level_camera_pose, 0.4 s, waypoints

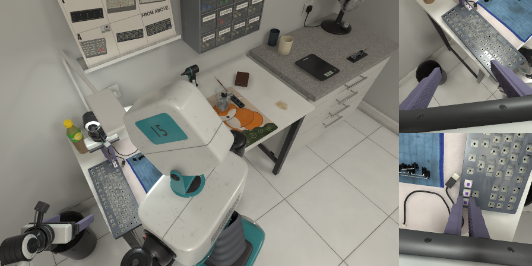R -414 987 645, 1 100 1, -85 2 -52, 11. L -433 849 312, 0 82 57, 100 0 1, 104. Base. Camera 1021, -1 78 62, 100 1 0
R396747411501600501415502448011 L392712328500582557600500501104 B500500500

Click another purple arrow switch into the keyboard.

R397748411501600501414501449000
